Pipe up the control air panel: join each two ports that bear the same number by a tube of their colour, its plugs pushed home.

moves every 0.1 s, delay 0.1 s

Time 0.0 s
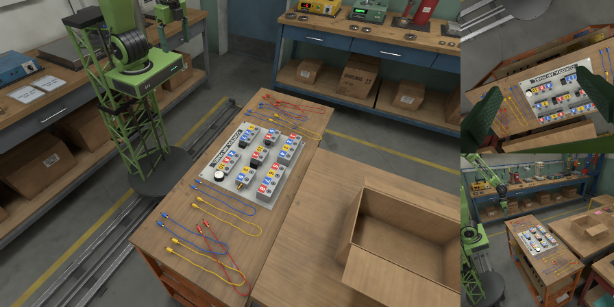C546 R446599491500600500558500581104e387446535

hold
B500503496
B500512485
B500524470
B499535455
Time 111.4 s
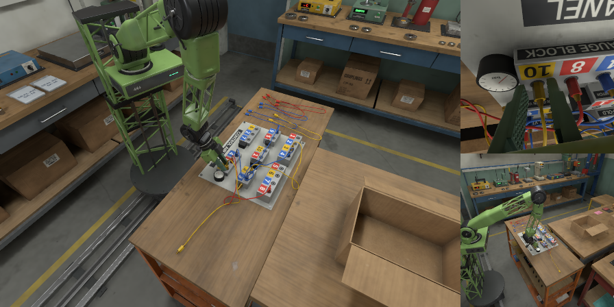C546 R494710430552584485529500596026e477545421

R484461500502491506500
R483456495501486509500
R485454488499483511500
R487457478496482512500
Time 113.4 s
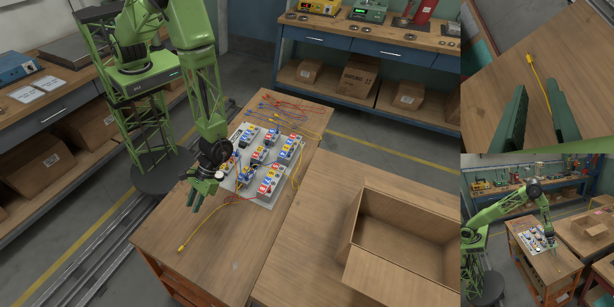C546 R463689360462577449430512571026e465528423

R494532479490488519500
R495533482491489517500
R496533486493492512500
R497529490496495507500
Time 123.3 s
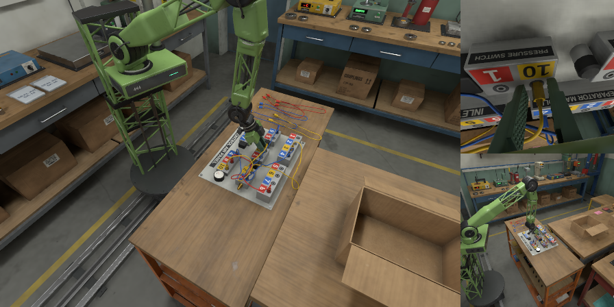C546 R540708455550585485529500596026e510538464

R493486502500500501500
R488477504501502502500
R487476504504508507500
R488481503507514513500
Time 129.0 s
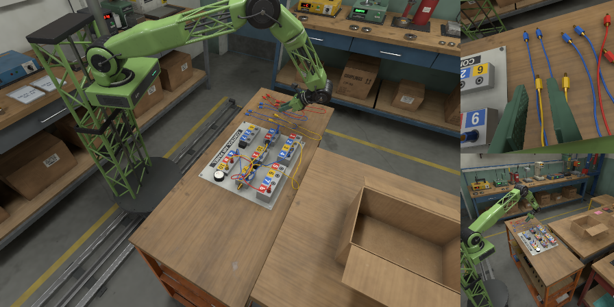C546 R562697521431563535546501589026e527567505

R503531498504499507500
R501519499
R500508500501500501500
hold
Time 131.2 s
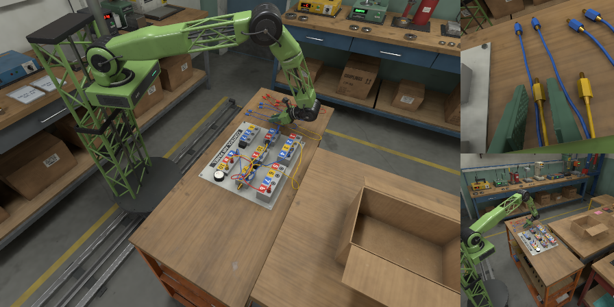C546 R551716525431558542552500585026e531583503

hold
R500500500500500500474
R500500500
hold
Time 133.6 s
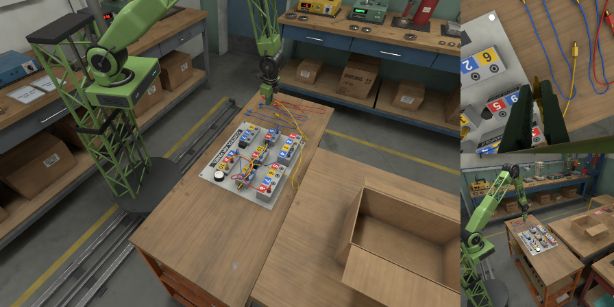C546 R545684512510599508558488581013e500514509

R476507476484501485500
R478518478484500485500
R482526481483499486500
R488532486483497487500
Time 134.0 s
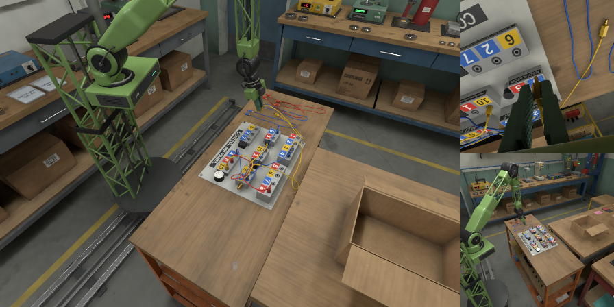C546 R535688502533593486557493582013e499512511

R493535489484496488500
R497535494489497491500
R498533498
R499522499
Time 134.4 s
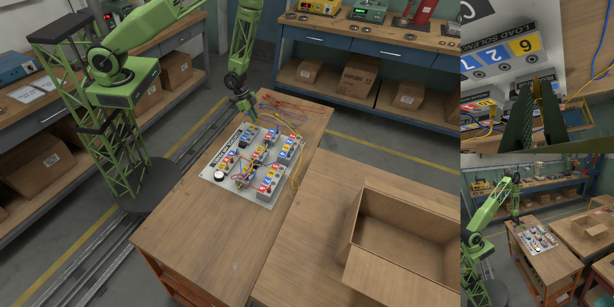C546 R533702498547583471552501585013e512532517

R500510500
hold
hold
hold
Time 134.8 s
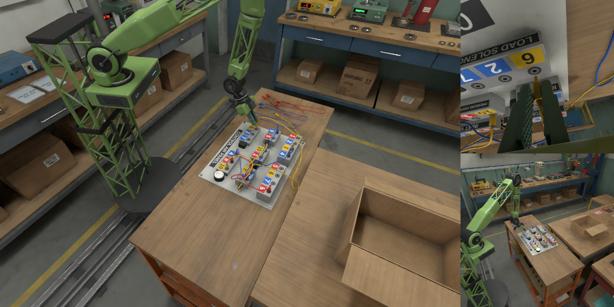C546 R533706498547583471552500585013e516538517

hold
R500503499
R500507499
R500509500
R500509500
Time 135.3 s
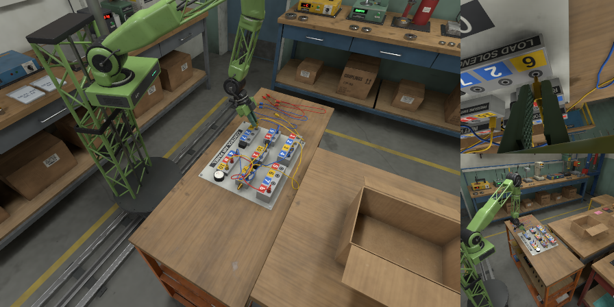C546 R533708498547583471552500585013e516540517

R500510500
R500512500
R500513500
R500514500
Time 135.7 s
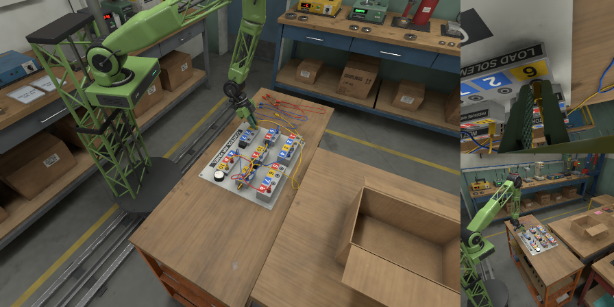C546 R533711498548583470552500585013e518544517

R500512500
R500511500
R500505500
R500499500
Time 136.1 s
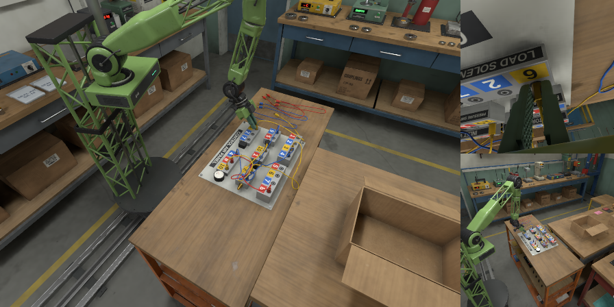C546 R533711498549582470552500585013e519545518

R500498500
hold
R500497500
hold
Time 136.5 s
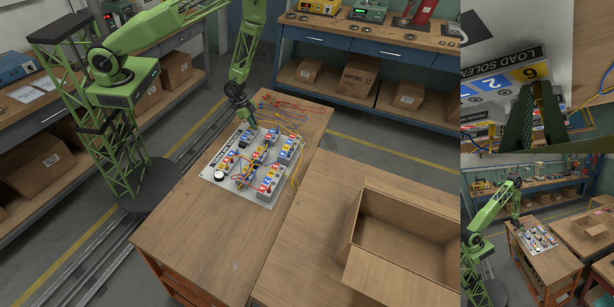C546 R533711498547583471552501585013e518544517

hold
R500500500500500500500
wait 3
R500500500500500500513
hold
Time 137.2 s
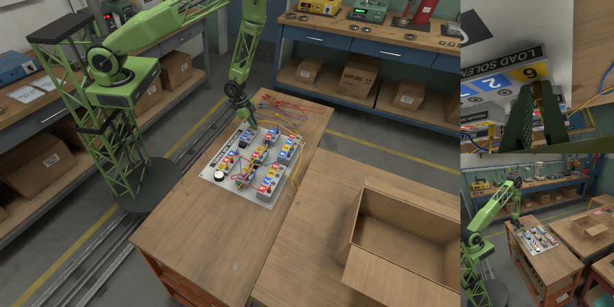C546 R533711498547584471552500585013e518544517

hold
hold
R497495502
R492483505
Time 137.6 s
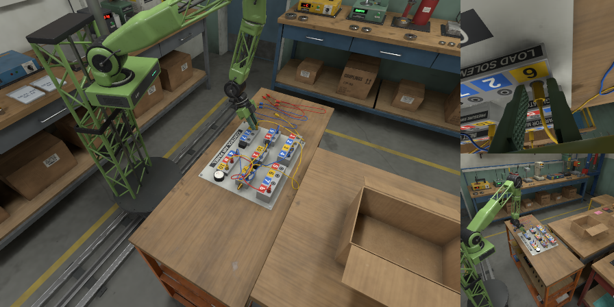C546 R533711498547584471552500585026e518544517

R487471509503501504500
R486466512509502510500
R487465513514503515500
R492464512515503517500
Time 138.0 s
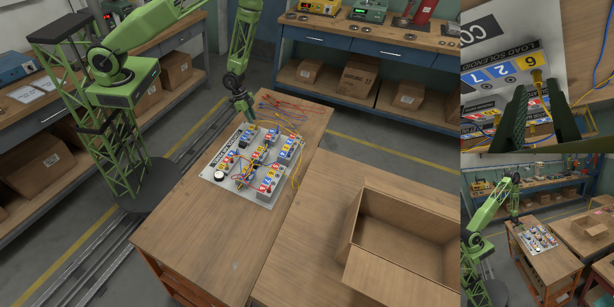C546 R528701502540588475553499585026e511530517

R496462513516502517500
R501465518516500517500
R506470525515498517500
R511480531515497518500
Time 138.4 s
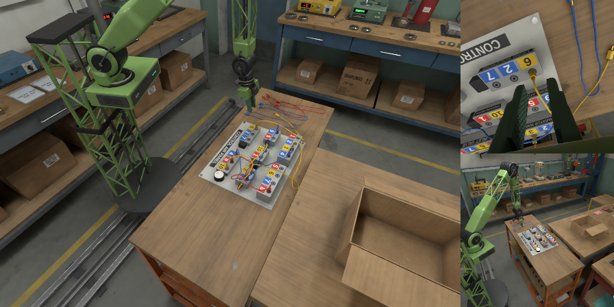C546 R526685508517598495557495582026e496509511

R513491535515495520500
R513503534514494521500
R509515528513495522500
R505523522513495522500
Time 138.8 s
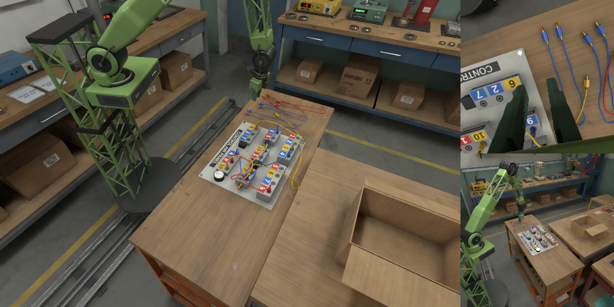C546 R530681522488598515553494585026e497510513

R502526516512496522500
R499527513511496523500
R498526510511496523500
R498526508511496523500
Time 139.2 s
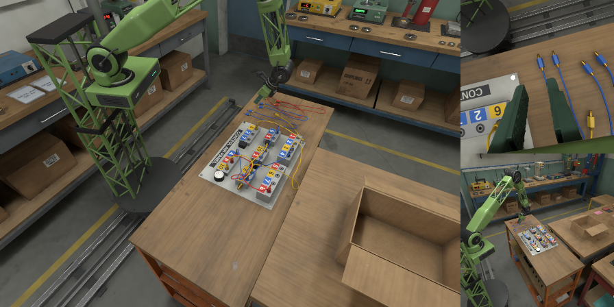C546 R531691530455585528549497587026e512532512

R497525507511497523500
R498526506509497519500
R499529504506498513500
R499522503503499508500
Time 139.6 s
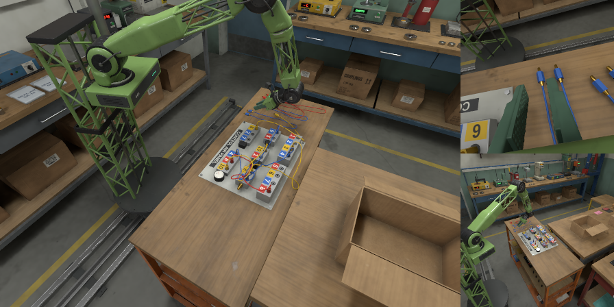C546 R530702533429561536545499589026e525559511

R500511502
hold
R499500500
hold
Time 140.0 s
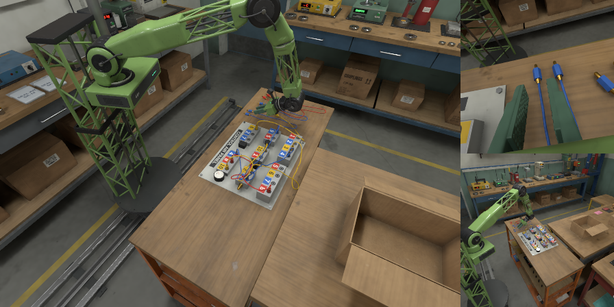C546 R530708534425554537544500590026e528569511

hold
R488501506
R477505511
R475511512500500499500
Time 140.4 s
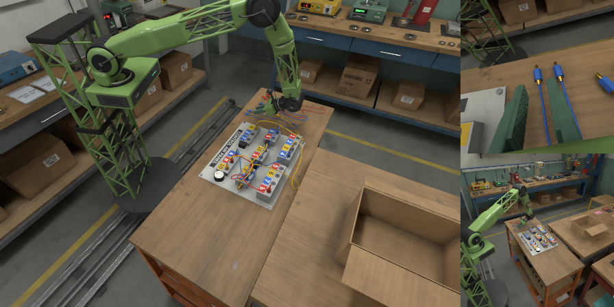C546 R528708534425555537544500590026e528568512

R480516509
R487518506
R494516503
R499509501
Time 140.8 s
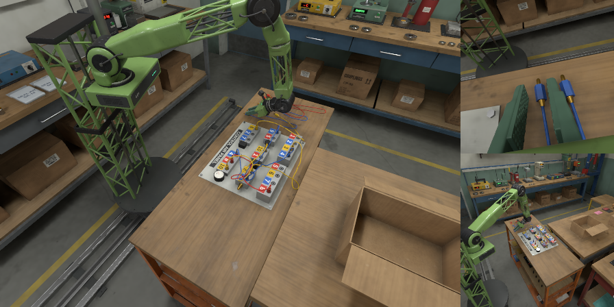C546 R519714538425555537544500590026e529570515

R500502500
hold
R500500500500500500474
hold
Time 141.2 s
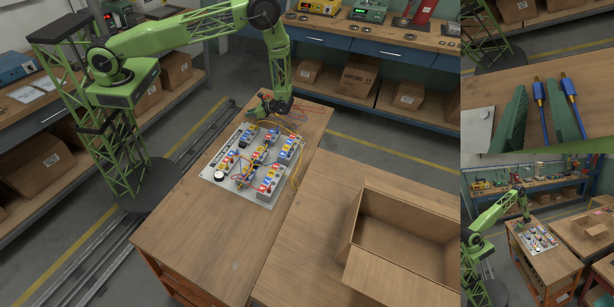C546 R518717539425555537544500590026e529572515

R500500500
hold
hold
hold
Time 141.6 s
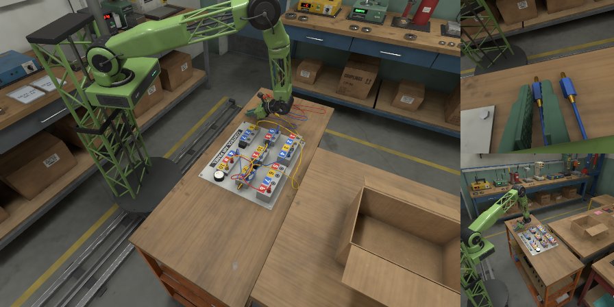C546 R518717539425555537544500590013e529572515

hold
hold
R501484499500500499500
R502467498499501497500
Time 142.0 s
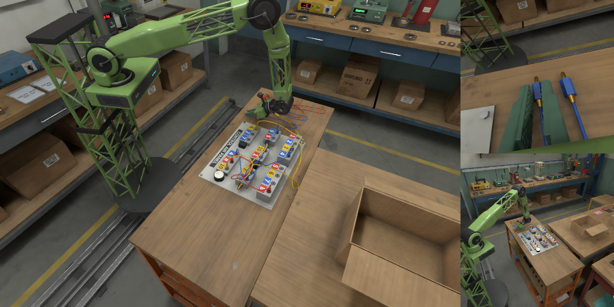C546 R518716539425555537544500590013e529572515

R504459496497501490500
R507462494496500483500
R510462490495500479500
R513462486494500477500
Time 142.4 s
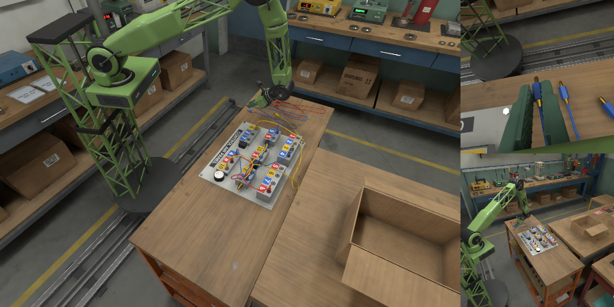C546 R521699537437569535544495590013e522551515

R519467479493501477500
R525474470493502477500
R531482461492503477500
R534488456491504477500
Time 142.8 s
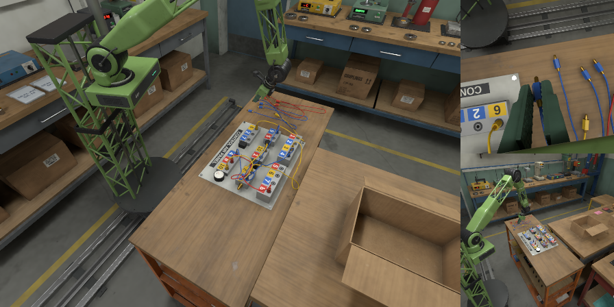C546 R530686526466589529543488589013e508525511

R535493454490504477500
R536496452489503477500
R537498451487503478500
R537499450487503479500
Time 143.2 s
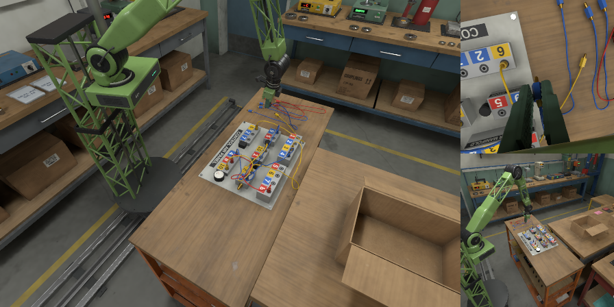C546 R546683506499599516543486589013e501515501

R536501450486503480500
R535503449486503481500
R535507451485502482500
R534512451485502483500
